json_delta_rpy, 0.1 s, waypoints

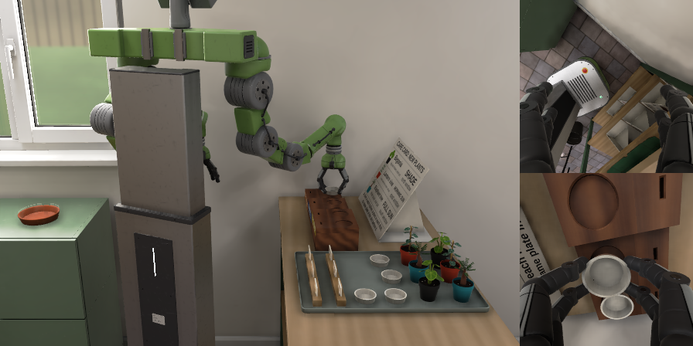R 556 -326 85, 1 0 -100, -24 97 -1, 41, tips 19 -28 146, 18 29 146, -18 28 146, -18 -28 146. L 340 150 117, 0 0 -100, 87 -49 0, 126, tips 18 74 147, 18 -74 147, -18 -74 147, -18 74 147. Base. Camera -1356 -903 797, 86 40 -31, 42 -91 -1

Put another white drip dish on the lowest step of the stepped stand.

{"right": {"position": {"x": -1.4, "y": 1.7, "z": -25.1}, "rotation": {"roll": 0.2, "pitch": 0.0, "yaw": -0.4}, "grip": 0.21, "thumb": {"thumb_x": 0.1, "thumb_y": 11.0, "thumb_z": -2.6}, "index": {"index_x": 0.0, "index_y": -15.5, "index_z": -4.1}, "middle": {"middle_x": 0.0, "middle_y": -16.5, "middle_z": -4.4}, "ring": {"ring_x": 0.0, "ring_y": 16.1, "ring_z": -4.2}}, "left": {"position": {"x": 0.3, "y": 0.2, "z": -0.1}, "rotation": {"roll": 0.0, "pitch": 0.3, "yaw": -0.3}}, "base": {"forward": -0.3, "left": -0.4, "turn_left": 0.0}}
